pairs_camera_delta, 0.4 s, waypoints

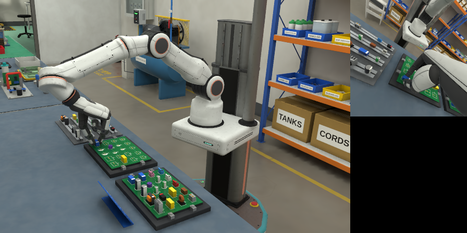R -300 90 1347, -1 93 36, 88 -17 45, 0, tips 22 54 176, 23 81 178, 9 64 89, -14 61 80, -31 59 72. Base. Camera 605, 3 -94 -35

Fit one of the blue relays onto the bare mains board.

position x=-2 y=+14 z=+3 rotation rx=-0.1 ry=-0.1 rz=-0.1 thumb thumb_x=+5 thumb_y=+39 thumb_z=-18 index index_x=+8 index_y=-40 index_z=-20 middle middle_x=+0 middle_y=+0 middle_z=+0 ring ring_x=+0 ring_y=+0 ring_z=+0 little little_x=+1 little_y=+0 little_z=+1 | base forward=+0 left=+0 turn_left=+0.0
